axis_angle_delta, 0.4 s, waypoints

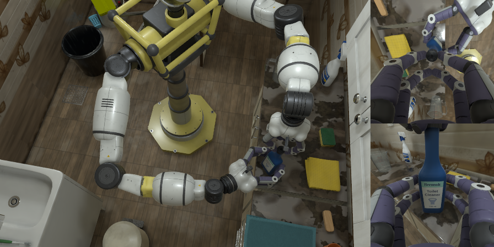R 824 -98 111, 25 95 -21, 97 -26 0, 68, tips 30 -46 234, 29 48 234, -29 51 234, -29 -49 234. L 811 -68 266, 8 2 -100, -86 -50 -8, 27, tips 29 25 235, 29 -27 234, -29 -10 229, -29 10 229. Camera 915 -662 1526, -34 26 -90, 68 73 -5

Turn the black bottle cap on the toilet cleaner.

right position: 0.1 0.0 0.0; rotation: 0.58 0.24 -0.78 0.2; gripper: 5.4; thumb: 0.0 1.7 -0.4; index: 0.0 -2.5 -0.6; middle: 0.0 -2.6 -0.6; ring: 0.0 2.6 -0.6
left position: -1.3 -1.7 0.0; rotation: -0.14 0.07 0.99 43.9; gripper: 1.1; thumb: 0.0 -2.2 -0.9; index: 0.0 3.2 -1.3; middle: 0.0 1.5 -0.7; ring: 0.0 -1.4 -0.7
